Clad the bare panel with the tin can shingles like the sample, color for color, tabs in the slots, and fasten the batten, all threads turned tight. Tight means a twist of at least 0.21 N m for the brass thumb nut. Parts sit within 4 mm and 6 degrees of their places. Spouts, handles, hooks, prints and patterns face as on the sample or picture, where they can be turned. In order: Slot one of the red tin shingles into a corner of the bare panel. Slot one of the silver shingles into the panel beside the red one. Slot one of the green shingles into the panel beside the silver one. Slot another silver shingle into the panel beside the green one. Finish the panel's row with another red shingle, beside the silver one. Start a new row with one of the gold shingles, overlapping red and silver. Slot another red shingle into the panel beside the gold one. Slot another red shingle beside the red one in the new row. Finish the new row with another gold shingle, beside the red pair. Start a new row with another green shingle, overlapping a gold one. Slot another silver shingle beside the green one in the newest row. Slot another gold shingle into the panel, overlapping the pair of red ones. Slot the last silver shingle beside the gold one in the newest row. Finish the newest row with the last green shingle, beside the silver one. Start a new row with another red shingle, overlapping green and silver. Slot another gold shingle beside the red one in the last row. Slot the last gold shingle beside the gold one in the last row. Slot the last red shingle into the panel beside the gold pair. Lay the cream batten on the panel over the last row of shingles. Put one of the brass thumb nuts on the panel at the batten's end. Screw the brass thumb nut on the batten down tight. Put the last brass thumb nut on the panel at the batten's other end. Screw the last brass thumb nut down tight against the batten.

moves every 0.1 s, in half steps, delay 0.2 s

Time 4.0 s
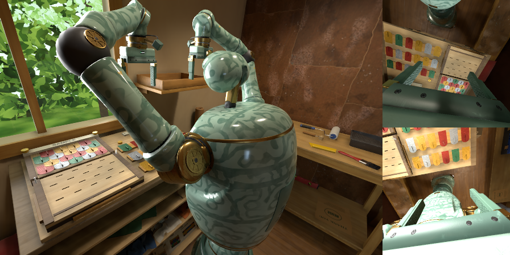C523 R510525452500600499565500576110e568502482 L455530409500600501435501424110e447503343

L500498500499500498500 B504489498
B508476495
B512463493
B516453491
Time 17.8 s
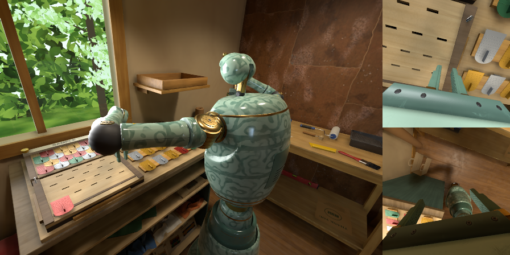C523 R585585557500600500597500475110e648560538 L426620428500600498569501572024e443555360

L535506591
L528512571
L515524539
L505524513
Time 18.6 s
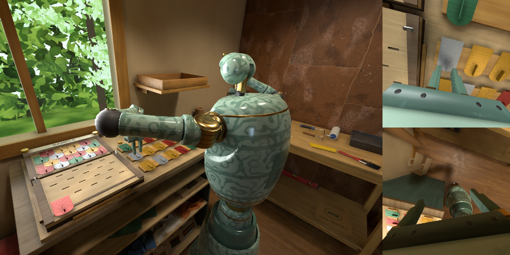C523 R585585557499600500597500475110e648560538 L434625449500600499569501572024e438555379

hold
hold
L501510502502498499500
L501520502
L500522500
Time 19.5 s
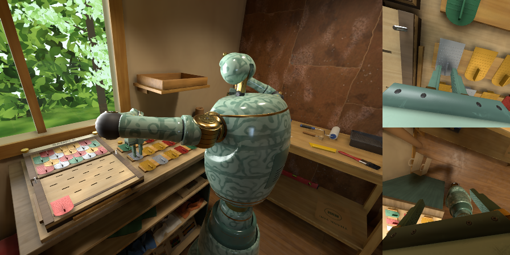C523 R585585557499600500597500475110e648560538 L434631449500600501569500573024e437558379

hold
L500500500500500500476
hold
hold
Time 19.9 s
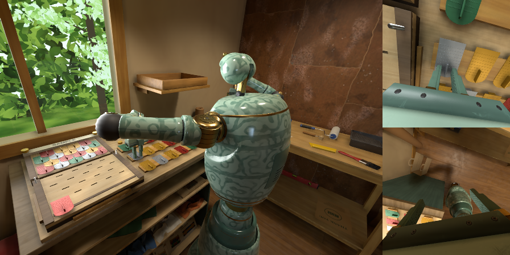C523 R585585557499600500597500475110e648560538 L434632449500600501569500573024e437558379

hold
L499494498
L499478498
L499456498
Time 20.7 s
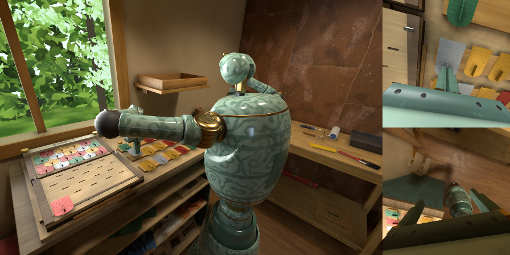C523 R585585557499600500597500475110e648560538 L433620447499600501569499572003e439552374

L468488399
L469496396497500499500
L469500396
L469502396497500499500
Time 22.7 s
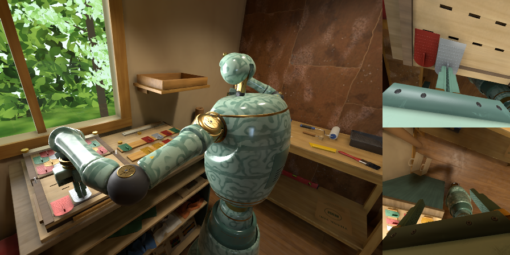C523 R585585557499600500597500475110e648560538 L409622367503600498569500573003e467572329

hold
L497500503
L493504504498500501500
L495508504
L501510502
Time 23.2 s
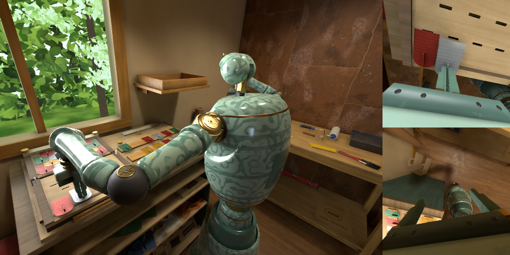C523 R585585557499600500597500475110e648560538 L408622368503600497569500573003e466572330

L502512499
L502514499
L500512500
L499508498
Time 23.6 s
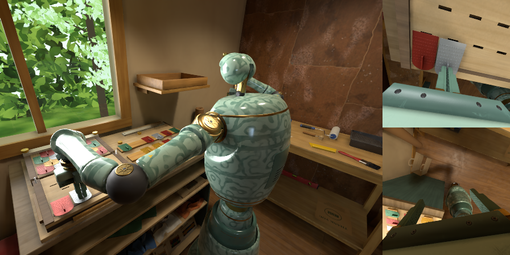C523 R585585557499600500597500475110e648560538 L408625368503600497569500573003e466572330

hold
L502500499
hold
L500500500
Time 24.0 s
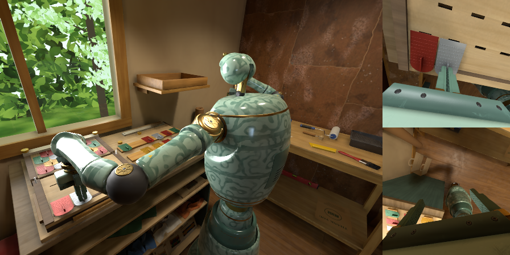C523 R585585557499600500597500475110e648560538 L408626368503600497569500573003e466572330

hold
L500498500500500500521
hold
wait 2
L500498500
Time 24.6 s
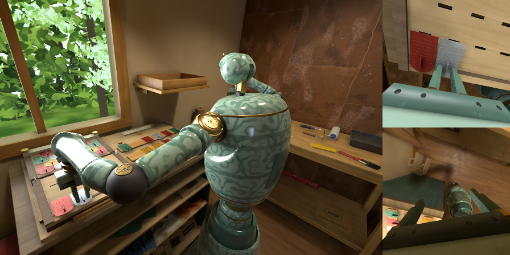C523 R585585557499600500597500475110e648560538 L408626368503600497569500573024e466572330

L500486500
L501470502
L503460520
L502456544
L504470573
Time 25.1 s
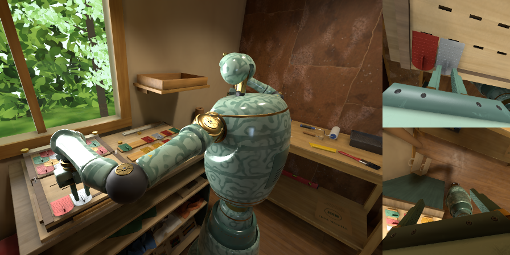C523 R585585557499600500597500475110e648560538 L408622369503600497568500573024e465570331

L506490597
L505500608503502501500
L506502610
L505500608503500501500
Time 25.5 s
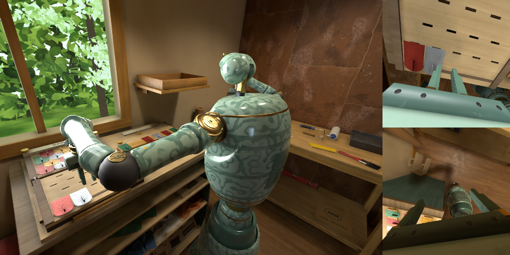C523 R585585557500600500597500475110e648560538 L409617387503600497569501573024e457564339

L505500608e453460567
L506500610503500501500e456462574
L503500609e460466581
L503500609503500501500
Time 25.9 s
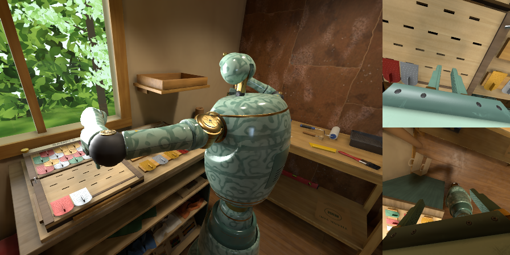C523 R585585557500600500597500475110e648560538 L410617411502600497569501572024e446556354

L503500609
L505500608503500503500
L506500610
L504500611
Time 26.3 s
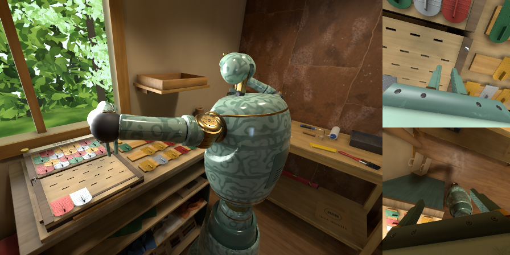C523 R585585557500600500597500475110e648560538 L411617435501600498569501572024e439551374

L503502609503500501500
L503510602
L504522592503500503500
L502534561
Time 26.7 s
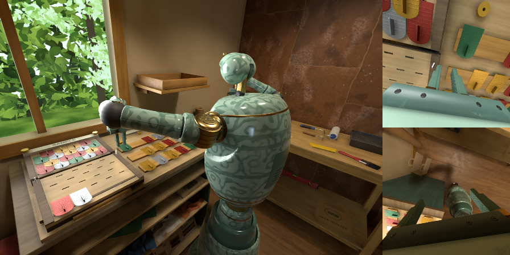C523 R585585557500600500597500475110e648560538 L412618459501600498569501572024e437552396

L500538525
L498526505
L497510499
L499504498
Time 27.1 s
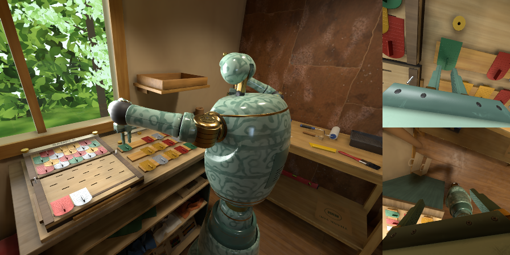C523 R585585557500600500597500475110e648560538 L412625470500600499569501572024e438556405

L502504499
hold
hold
L499498498
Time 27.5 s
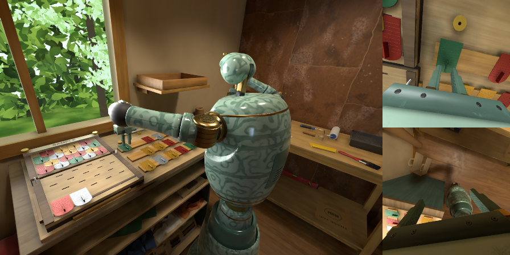C523 R585585557499600500597500475110e648560538 L412626470500600500569501572024e438556405

hold
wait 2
L501514497
L501526497501500497500
L501526497
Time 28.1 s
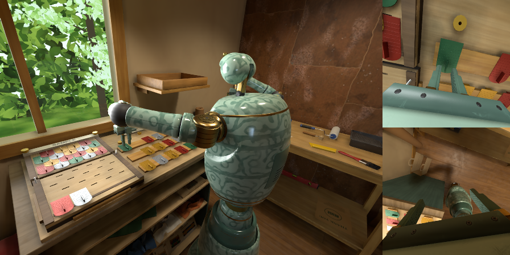C523 R585585557499600500597500475110e648560538 L412627470500600500569501572024e438557404

L499518498
hold
L502500499
L502500499500500500476
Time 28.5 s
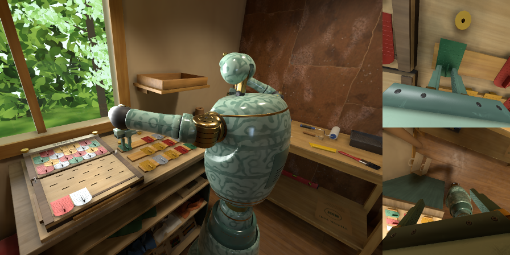C523 R585585557499600500597500475110e648560538 L412631470501600500569499572024e438559405

hold
hold
hold
L500496500
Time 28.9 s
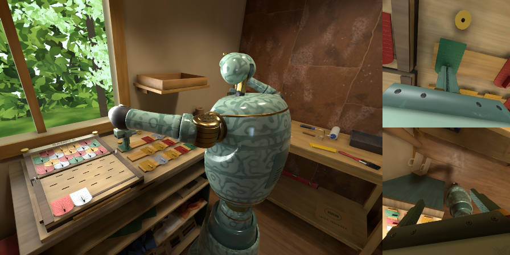C523 R585585557499600500597500475110e648560538 L412631470501600500569499572003e438559405

L500480500
L501458497
L502434487
L502422470
L505440441
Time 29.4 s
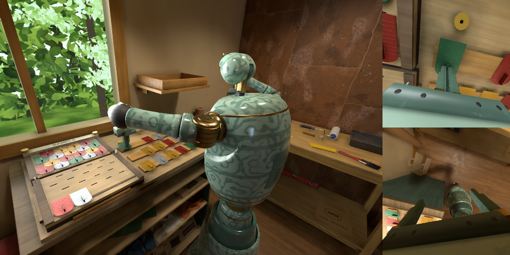C523 R585585557499600500597500475110e648560538 L412625469501600500569499572003e437555402

L506466413e499472418
L506486401497498499500e504488406
L508496398e507500409
L509500396497500497500
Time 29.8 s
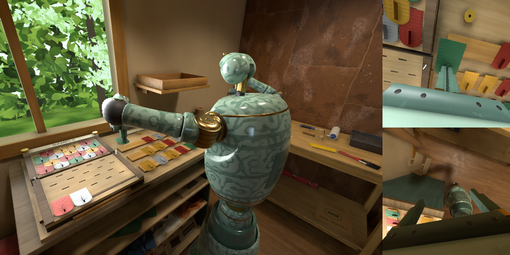C523 R585585557499600500597500475110e648560538 L413614455500600500569500572003e438549385

L509500397
L508500398
L507498396
L509500396497500497500
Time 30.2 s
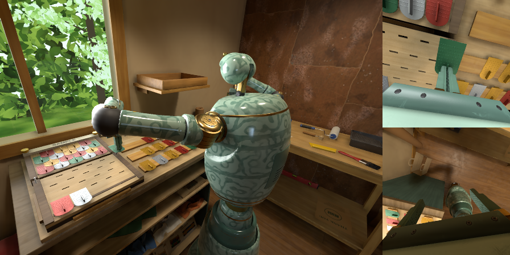C523 R585585557499600500597500475110e648560538 L415614433501600499569500572003e442552364

L509500396
L507500396
L507500396497500499500
L508500398
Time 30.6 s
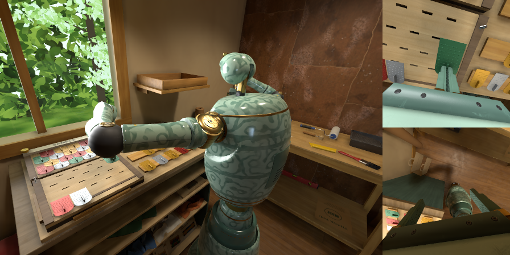C523 R585585557499600500597500475110e648560538 L417614410502600499569499572003e451559345

L508500398497500499500
L507510403
L506520413497500499500e547542465
L503528446
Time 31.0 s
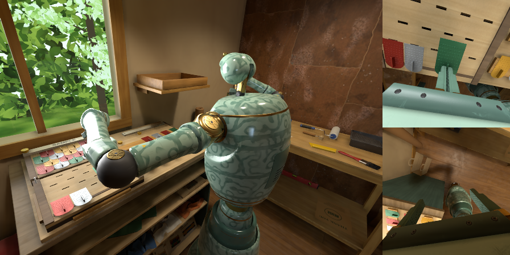C523 R585585557499600500597500475110e648560538 L418614388503600499569499573003e464570332

L501530478497500499500
L500522494
L499512498
L501506497
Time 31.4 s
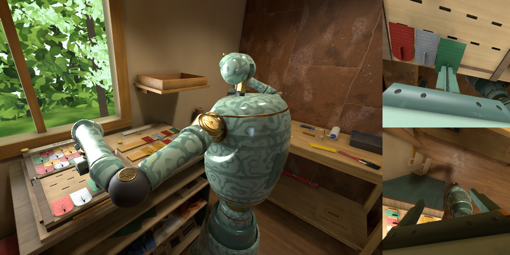C523 R585585557499600500597500475110e648560538 L419620378504600497569499572003e468574329

hold
L500500500
hold
hold
